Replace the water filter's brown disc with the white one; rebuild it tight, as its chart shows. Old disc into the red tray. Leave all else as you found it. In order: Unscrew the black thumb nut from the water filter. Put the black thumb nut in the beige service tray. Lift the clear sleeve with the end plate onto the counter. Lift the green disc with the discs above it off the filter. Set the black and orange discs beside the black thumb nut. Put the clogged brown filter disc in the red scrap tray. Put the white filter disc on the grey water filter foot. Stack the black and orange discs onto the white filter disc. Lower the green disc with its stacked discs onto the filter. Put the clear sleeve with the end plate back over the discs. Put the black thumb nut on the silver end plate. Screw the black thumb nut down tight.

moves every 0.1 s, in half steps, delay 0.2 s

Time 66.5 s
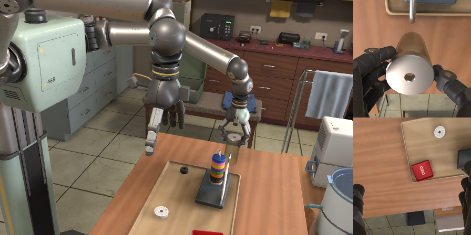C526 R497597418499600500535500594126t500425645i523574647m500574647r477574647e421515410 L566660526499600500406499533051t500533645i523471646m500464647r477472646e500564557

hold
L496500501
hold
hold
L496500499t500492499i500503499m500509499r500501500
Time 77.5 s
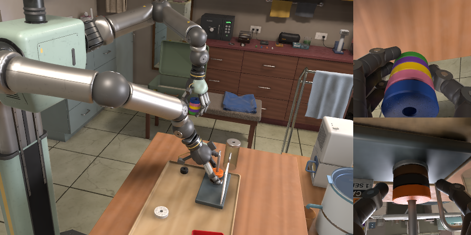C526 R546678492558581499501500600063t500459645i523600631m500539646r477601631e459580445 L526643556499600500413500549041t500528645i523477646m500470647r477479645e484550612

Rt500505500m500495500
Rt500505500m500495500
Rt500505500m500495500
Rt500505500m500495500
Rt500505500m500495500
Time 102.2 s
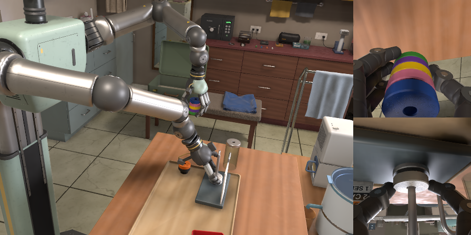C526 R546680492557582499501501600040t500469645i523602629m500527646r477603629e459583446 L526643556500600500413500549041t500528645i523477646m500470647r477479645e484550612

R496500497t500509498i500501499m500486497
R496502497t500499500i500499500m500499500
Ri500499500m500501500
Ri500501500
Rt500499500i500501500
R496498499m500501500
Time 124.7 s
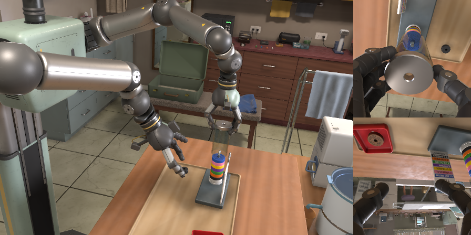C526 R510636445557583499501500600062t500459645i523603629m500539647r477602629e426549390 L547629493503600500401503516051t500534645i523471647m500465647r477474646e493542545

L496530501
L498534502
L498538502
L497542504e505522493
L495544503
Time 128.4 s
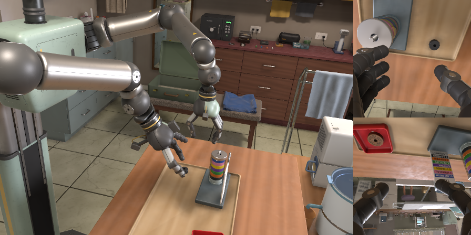C526 R510636445557582499501500600062t500459645i523603629m500539647r477602629e426549390 L529644505502600500403502523060t500539645i523462647m500461647r477462647e497549571

L466590523e511552510
L484598510500502502500e511556492
L493602503e511558483
L498592502
L498568500e506554489
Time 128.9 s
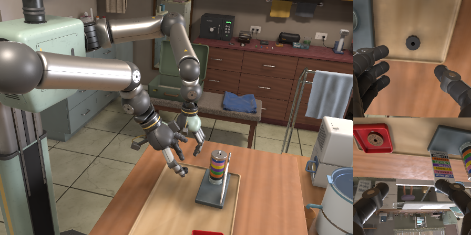C526 R510636445556583499501500600062t500459645i523603629m500539647r477602629e426549390 L518665512500600500403500526060t500539645i523462647m500461647r477462647e499559575

L496546501e504548499
L498520502e502528500
L498504502
hold
hold
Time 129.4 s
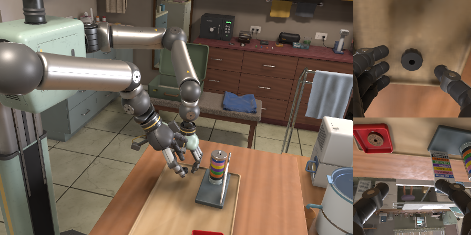C526 R510636445556583499501500600062t500459645i523603629m500539647r477602629e426549390 L518682512500600500404500526060t500539645i523462647m500462647r477462647e501572573

hold
hold
L498496500
L498496498
hold
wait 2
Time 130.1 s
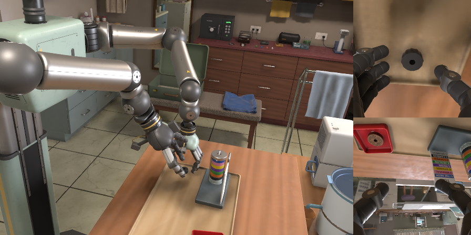C526 R510636445556583499501500600062t500459645i523603629m500539647r477602629e426549390 L518682511500600500404500526060t500539645i523462647m500462647r477462647e501572573

L498512500t500496500i500504500m500504500r500503500
L496524499t500493500i500507500m500507500r500507500
L496524499t500490500i500510500m500510500r500510500
L498516500t500488500i500511500m500511500r500512500
Lt500488500i500512500m500512500r500512500
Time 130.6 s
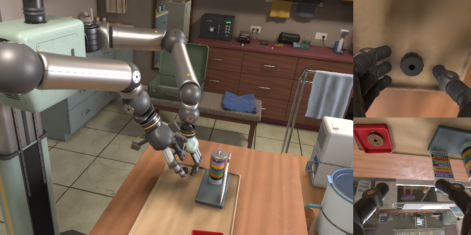C526 R510636445556583499501500600062t500459645i523603629m500539647r477602629e426549390 L518685511500600500404500526052t500536645i523466647m500466647r477466647e501574572

Lt500494499i500504499m500504499r500502500
Lt500482494i500509497m500513497r500508498
Lt500472488i500515495m500521494r500514495
Lt500471487i500516496m500520495r500516495
Li500512497m500521495r500512497
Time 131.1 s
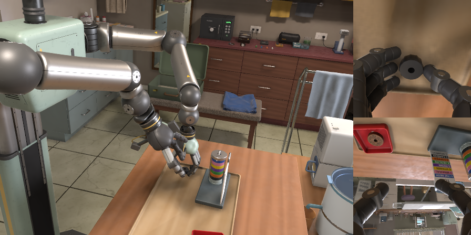C526 R510636445557582499501500600062t500459645i523603629m500539647r477602629e427549390 L518686511501600500403501526027t500520643i523479645m500475646r477479646e501575572

L498504502t500480491i500508498m500522494
Lt500485493i500507498m500520495r500501500
Lt500489496i500505499m500517496r500497502
Lt500492497i500503499m500516497r500495502
Lt500494498i500501499m500514497r500494502
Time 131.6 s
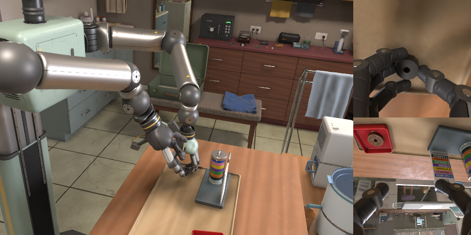C526 R510636445557582499501500600062t500459645i523603629m500539647r477602629e427549390 L518686511501600500404501526024t500515642i523485645m500473646r477492642e501575572

Lt500495499i500500501m500512498r500495502
Lt500495499i500499501
L496502501t500495499m500511499r500497501
L495490503t500494498r500499500
L495472503t500495498
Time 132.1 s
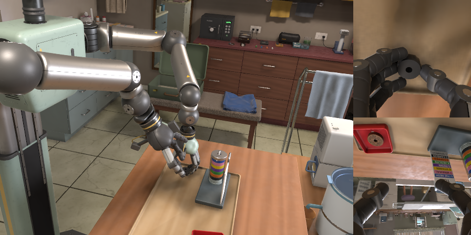C526 R510636445556583499501500600062t500459645i523603629m500539647r477602629e427549390 L518686511501600500403501526026t500518644i523485645m500475646r477485645e501575572

L498442500t500496499i500499500m500510498r500499500
L498418500t500499500i500497501m500508498r500497501e497452506
L498402502t500500501
L500400500500498500500
L511400492500494500500
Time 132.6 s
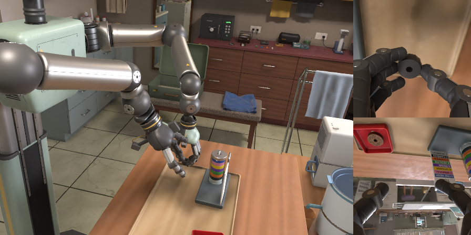C526 R510636445556583499501500600062t500459645i523603629m500539647r477602629e426549390 L518673511500600500404500526026t500519644i523484646m500475648r477484645e500568574

L525406484502490502500t500498499m500505499
L543420470502484502500t500498499i500499500r500499500e497456457
L557434461500478500500t500499499e494448434
L566450454500474500500e494464422
L573456451500472498500t500497499
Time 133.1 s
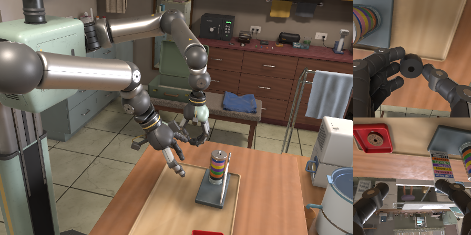C526 R510636445557583499501500600062t500459645i523603629m500539647r477602629e426549390 L526648506499600500401499517027t500522645i523482646m500477647r477482646e499555572

L568466454500474500500t500495499i500501500
L561474461500476500500
L545496473500482498500
L529516482500488498500t500497499m500505499
L513530492
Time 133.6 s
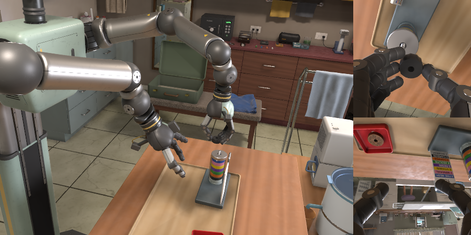C526 R510636445556583499501500600062t500459645i523603629m500539647r477602629e427549390 L544639494499600500400499493027t500521645i523482646m500477647r477482646e497551551

L502530500
L497518504
Lt500498499i500499500
L497498504
hold
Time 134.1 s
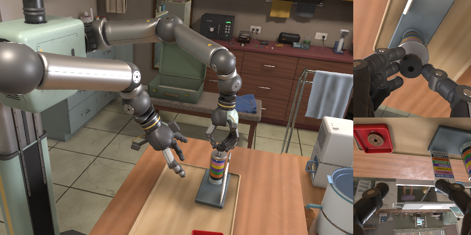C526 R510636445557583499501500600062t500459645i523603629m500539647r477602629e426549390 L547645492500600500401500489027t500521645i523482646m500476647r477482646e497556544

Lt500496499
hold
Li500501500
L495500503
hold
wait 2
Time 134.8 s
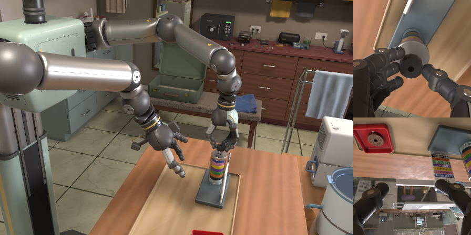C526 R510636445557583499501500600062t500459645i523603629m500539647r477602629e426549390 L547646493500600500401500489027t500521645i523482646m500477648r477482646e497556544

L495504503
L493510505
L493512505
L495512503498504500500
L498508502498524500500
L498502502500548500500e494490485
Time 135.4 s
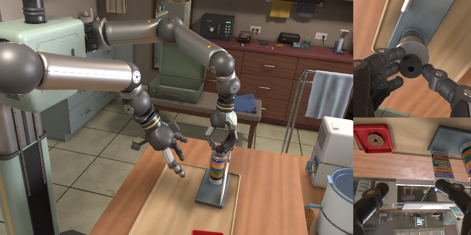C526 R510636445556583499501500600062t500459645i523603629m500539647r477602629e426549390 L547648493500600500400500490027t500521645i523482646m500477648r477482646e497557546

L498498500500574498500
L498496500500594498500
L498498500500602500500
L498498500500604500500e496498487
L496500501500606500500
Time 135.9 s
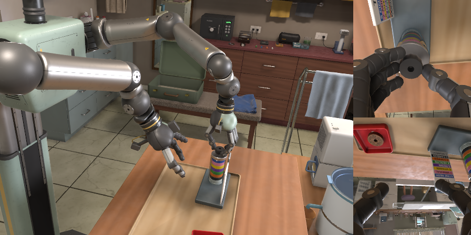C526 R510636445557582499501500600062t500459645i523603629m500539647r477602629e426549390 L547649493500600500413500550027t500521645i523482646m500476648r477482646e496554545

L496500501500606500500e499506492
L496498501500604500500e501512492
L496500501500606500500
L496500501500604500500t500498499i500499500e498504488
L494498501500606500500e501514492
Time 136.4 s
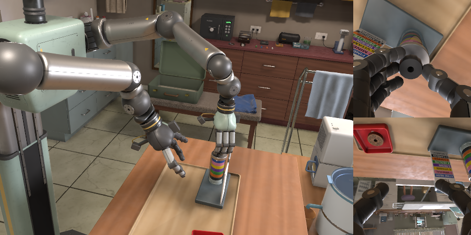C526 R510636445556583499501500600062t500459645i523603629m500539647r477602629e426549390 L548649493500600500495500600027t500521645i523482646m500476648r477482646e496553544

L495498503500604500500
L495498503500604500500t500495499i500501500r500501500e500508490
L495498503500604498500t500493498m500506499r500502500e502512490
L497500504500604498500t500492498i500502500e500508490
L495500503500604500500t500493498m500506498e498506488
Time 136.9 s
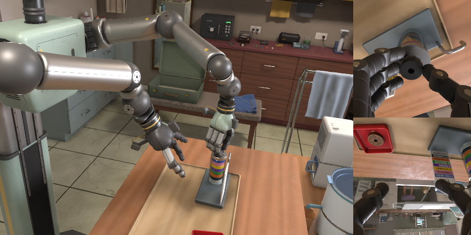C526 R510636445557582499501500600062t500459645i523603629m500539647r477602629e426549390 L548649492500600500581500559027t500522645i523482646m500477647r477482646e496553544

L495498503500606500500t500495499m500506498r500499500e500508490
L495500503500604498500t500497499i500499500m500505498e500506488
L495500503500604498500t500497499m500504499e500506490
L495498505500606498500t500498499i500498500r500499500e500504490
L497500506500606500500e500506490
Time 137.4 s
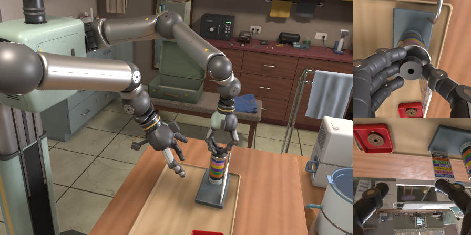C526 R510636445557582499501500600062t500459645i523603629m500539647r477602629e426549390 L548649492500600500594500465027t500522645i523483646m500477647r477482646e496553544

L497500504500604500500t500496499e500510490
L497500504500604498500t500493498i500501500m500504499r500501500e501512492
L497500504500606498500t500491497i500502499m500505499r500502500
L497500504500604500500e498502489
L497500506500606500500t500493498e501512492
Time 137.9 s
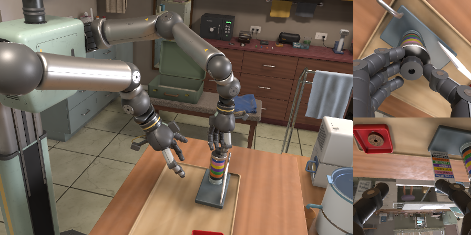C526 R510636445557582499501500600062t500459645i523603629m500539647r477602629e426549390 L547649492500600500512500401026t500522645i523482646m500478647r477482646e496553544

L497500506500604500500
L497500506500606498500t500494498
L497500504500604498500r500499500
L497500504500588500500i500500501
L499500504500566500500t500495499m500505499
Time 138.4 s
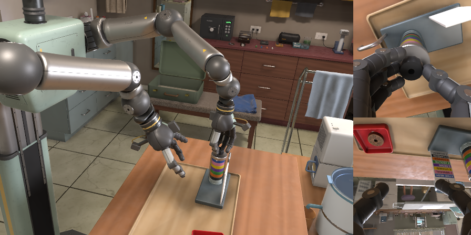C526 R510636445557582499501500600062t500459645i523603629m500539647r477602629e426549390 L547649492500600500430500429026t500522645i523483645m500477647r477484646e495551543

L499500504500538500500t500494499
hold
hold
L499498504t500497499i500499500m500503499
L499496504500494500500t500499500i500499500m500501500
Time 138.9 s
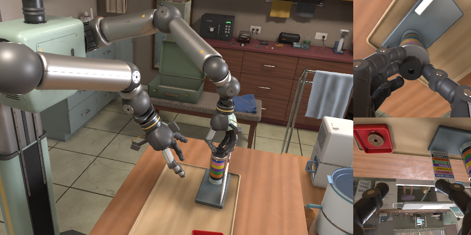C526 R510636445557582499501500600062t500459645i523603629m500539647r477602629e426549390 L547650492500600500407500463026t500521645i523483646m500477647r477483646e494547542

L499498504500474500500t500501500m500499500
L499498504500450500500r500499500
L499498504500424500500t500501500i500499500m500499500r500498500
L500498502500402500500i500498500m500498500r500498500
L500498502500392500500t500502499i500496500m500496500r500496500
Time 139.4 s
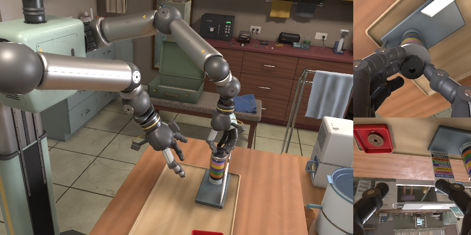C526 R510636445557582499501500600062t500459645i523603629m500539647r477602629e427549390 L547649493499600500426500433030t500524645i523482646m500476647r477482646e495550542

L498500502500390500500t500506499i500491500m500494499r500492500
L498500502500394498500t500506499m500497499
L497500504500394500500
L495498503500394500500t500501500m500501500
L496498501500392500500e501518492
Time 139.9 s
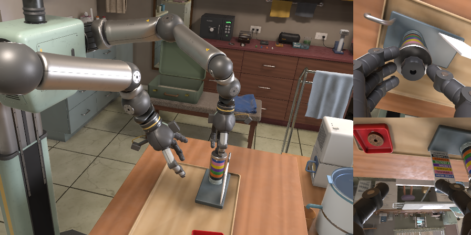C526 R510636445556583499501500600062t500459645i523603629m500539647r477602629e426549390 L547649493500600500507500400040t500529645i523474646m500472647r477475646e496555544

L496498501500394500500r500499500e499508492
L496498501500394500500e498502489
L496498501500392500500e498502489
L498498502500394500500e498502489
L498498502500394500500e498504488
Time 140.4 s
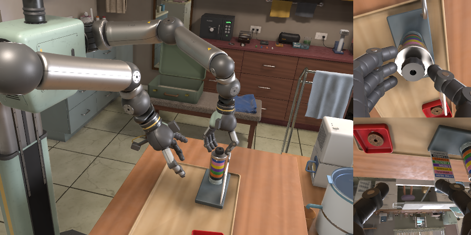C526 R510636445556583499501500600062t500459645i523603629m500539647r477602629e426549390 L547649493500600500588500453039t500530645i523473646m500472647r477473646e497558545

L496500501500394500500e499508492
L496500501500392500500e499508492
L497498504500394500500e499508492
L497498504500394500500e498502489
L498498502500392500500e497502491
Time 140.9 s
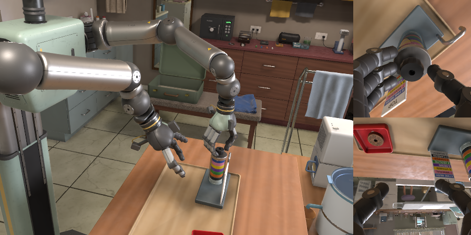C526 R510636445557582499501500600062t500459645i523603629m500539647r477602629e426549390 L547649493500600500582500558039t500530645i523473646m500472647r477473646e497558545

L496498501500394500500e499506494
L496498501500396500500e499508494
L497498504500394500500e498502489
L498498502500392500500e498504489
L496498501500394500500e499506494
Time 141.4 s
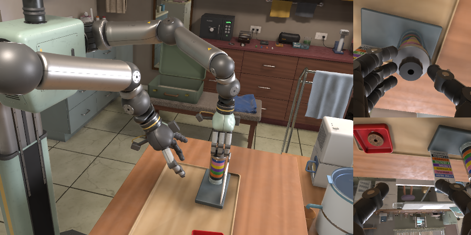C526 R510636445556583499501500600062t500459645i523603629m500539647r477602629e426549390 L547649493500600500495500600039t500530645i523473646m500472647r477473646e497558545

L496500501498392500500e499504492
L497498504500392500500e499506494
L497498504500394500500e499508492
L496500501500394500500e499506494
L498500502500396500500
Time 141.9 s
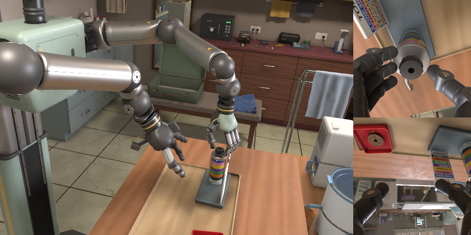C526 R510636445557582499501500600062t500459645i523603629m500539647r477602629e426549390 L547649493500600500418500558039t500530645i523473646m500472647r477473646e497558545

L498498502500412500500e500514490
L496498501500430500500
L495498503500460500500
hold
hold
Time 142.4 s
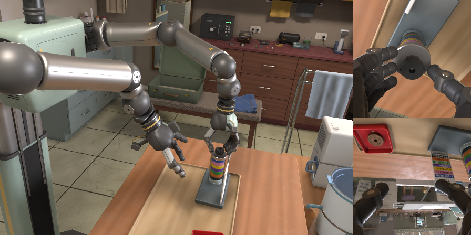C526 R510636445556583499501500600062t500459645i523603629m500539647r477602629e426549390 L547649492500600500402500481039t500530645i523473646m500472647r477473646e497560545

hold
L496500499t500497500i500503500m500504500r500502500
Lt500496500i500505500m500505500r500504500
Lt500496500m500505500
L498498502500504500500t500496500i500505500m500505500r500504500
L498498502498524500500t500496500i500504500r500504501
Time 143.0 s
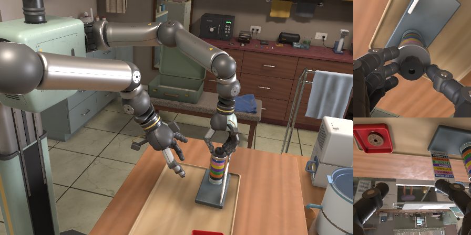C526 R510636445557583499501500600062t500459645i523603629m500539647r477602629e426549390 L547650492500600500402500479033t500527645i523476646m500476647r477475646e498561545

L496498501498550500500t500496500m500500499
L496498501500578500500t500495499m500504499r500501500
L496498501500594498500t500485495i500507498m500510497r500506498e494482487
L496498501500602498500t500476489i500512495m500516495r500511495
L498498502500606500500t500480491i500509496m500514495r500509496
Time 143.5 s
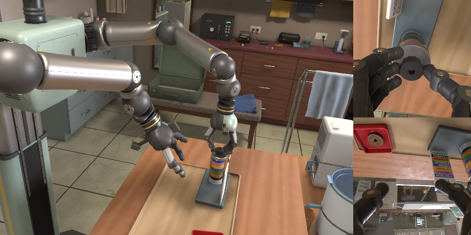C526 R510636445556583499501500600062t500459645i523603629m500539647r477602629e426549390 L547650492500600500406500533026t500522644i523482646m500478647r477480646e497557545

L500496502500606500500t500482493i500506498m500516495r500506498
L500496500500606500500t500486495i500500501m500516496r500501501
L500496500500608500500t500489497m500514497r500498502e496496489
L498496500500608500500t500491497i500498502m500512498e499508492
L498498500500606500500t500493498i500497502m500511498r500496502e499510492
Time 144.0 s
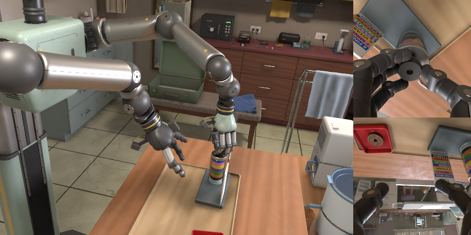C526 R510636445556583499501500600062t500459645i523603629m500539647r477602629e427549390 L547650493500600500477500597025t500520644i523490643m500477647r477488644e496553544

L496498499500606500500t500495498i500496501m500509498r500496501e498504488
L496498499500606500500t500498499i500496501m500508498r500495501e500508490
L496498499500606500500t500499499i500496501m500507498r500496501e500510490
L496498501500606500500t500498500i500497501r500497501e500510490
L498498502500606498500t500495499m500507498r500499500e498504488
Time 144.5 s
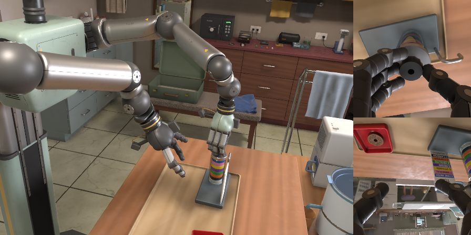C526 R510636445557583499501500600062t500459645i523603629m500539647r477602629e426549390 L547650492500600500570501571027t500522645i523485645m500478647r477483646e496553544

L498498502500606498500t500491498i500501500m500509498r500502500e498504488
L497498504500604498500r500502499e500508490
L496500501500606500500e499508492
L496498501500606500500t500494498m500508498e500508490
L495498503500606500500t500496499i500499500m500507498r500499500e500506490
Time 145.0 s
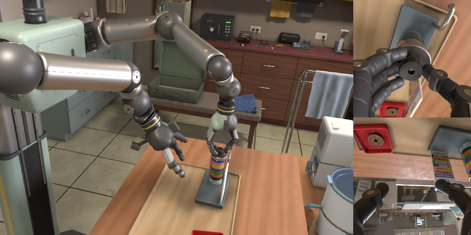C526 R510636445556583499501500600062t500459645i523603629m500539647r477602629e426549390 L548650492500600500599500490026t500521645i523485646m500478647r477483646e496553543

L495500503500606498500t500498499r500498501e499504492
L496498501500606498500i500498500m500506498e497500491
L497498504500606500500m500506499r500498501e499506492
L498500502500608500500t500495499i500500501m500507498r500499500e499508492
L498500502500606500500t500493498i500501500m500508498r500501500e499508492
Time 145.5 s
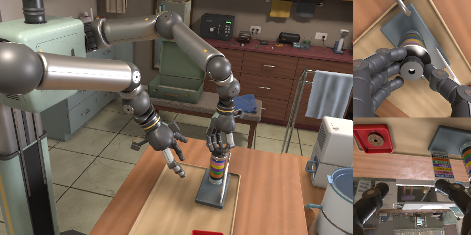C526 R510636445557582499501500600062t500459645i523603629m500539647r477602629e426549390 L547650492500600500535500406027t500523645i523483646m500478647r477482646e496553543

L498498502500604500500t500492498i500502500e499508492
L498498502500606500500t500493498e499506494
L498498502500606498500t500494499m500507499
L498498502500604498500t500496499i500499500r500499500
L498498502500590500500t500497499m500506498
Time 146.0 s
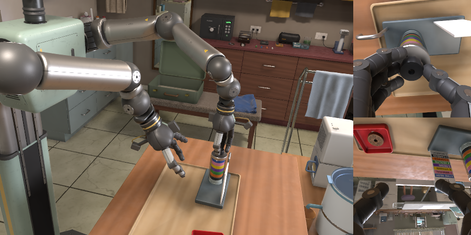C526 R510636445557583499501500600062t500459645i523603629m500539647r477602629e426549390 L547650492500600500449500414026t500522645i523485646m500478647r477483646e496554543

L498498502500568500500t500498499i500498500m500506498r500498500
L498498502500538500500m500505498
hold
L498498502498502500500t500495499m500507498r500501500
Lt500493498i500502500m500508498r500502500
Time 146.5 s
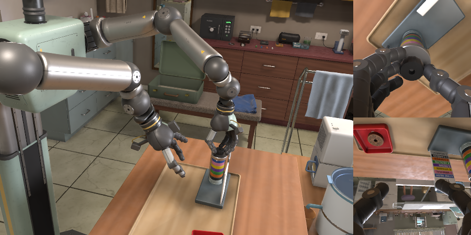C526 R510636445556583499501500600062t500459645i523603629m500539647r477602629e426549390 L547650492500600501408500460027t500523645i523483646m500478647r477481646e494549542

L498498502500500500500t500491497i500503499r500503499
Lt500492498
Lt500493498i500501500r500501500
L498498502t500496499m500506499
L498496502t500499499m500502499
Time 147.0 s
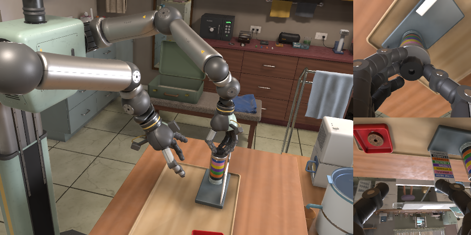C526 R510636445557582499501500600062t500459645i523603629m500539647r477602629e426549390 L547650492500600500408500460026t500522645i523485645m500478647r477483645e494549542

L498496502500496500500t500501500i500499500m500500499r500499500
L498496502500476500500m500499500
L498496502500450500500t500501500i500498500r500498500
L497498504500424500500i500498500m500499500r500498500
L497498504500404500500t500503500i500496500m500497500r500496500
L497500504500396500500t500507499i500491500m500494499r500493500
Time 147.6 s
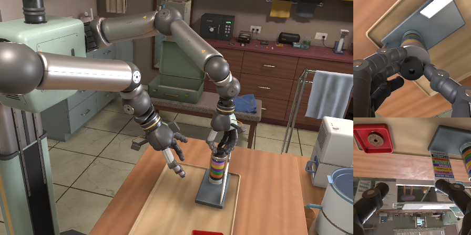C526 R510636445557583499501500600062t500459645i523603629m500539647r477602629e426549390 L547649492500600500422500437030t500524645i523484646m500476647r477482646e495551543

L497500504500392500500t500506500i500491501m500496500r500493501
L496500501500392500500t500503500i500493501m500498500r500494501
L498498502500394500500
L495498503500394500500i500498500e503520496
L495498503500392500500e499508492
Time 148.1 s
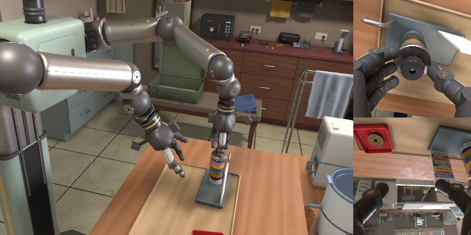C526 R510636445556583499501500600062t500459645i523603629m500539647r477602629e426549390 L547649492500600500500500400040t500529645i523475646m500472647r477475647e497556544

L498498502500394500500i500499500e498504489
L498498502500396500500e498504489
L496500501500394500500e498502489
L496498501500394500500e498500489
L496498501500392500500
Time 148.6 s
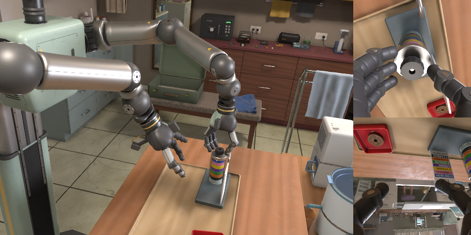C526 R510636445557582499501500600062t500459645i523603629m500539647r477602629e426549390 L547649492500600500584500446040t500529645i523473646m500472647r477473647e497558544

L496500501500394500500m500501499e499510492
L497500504500394500500e498502489
R498498502 L498496502500394500500e498502489
L496498501500394500500e499506494
L495500503500394500500e499504494
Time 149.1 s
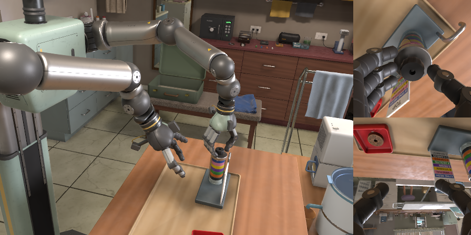C526 R510636445556583499501500600062t500459645i523603629m500539647r477602629e426549390 L547650492500600500590500543039t500529645i523473647m500473646r477473647e497558544

L497498504500394500500e499506494
L498498502500392500500e499508494
L498498502500394500500e498504489
L498498502500394500500e497500491
L496498501500392500500e499506494
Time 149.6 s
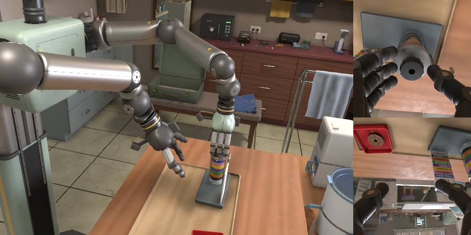C526 R510636445556583499501500600062t500459645i523603629m500539647r477602629e426549390 L547650492500600500502500600039t500529645i523473647m500473646r477473647e497558544

L495498503500392500500e499506492
L497500504500394500500e497500491
L498498502500394500500
L496498501500392500500e499510492
L495500503500394500500
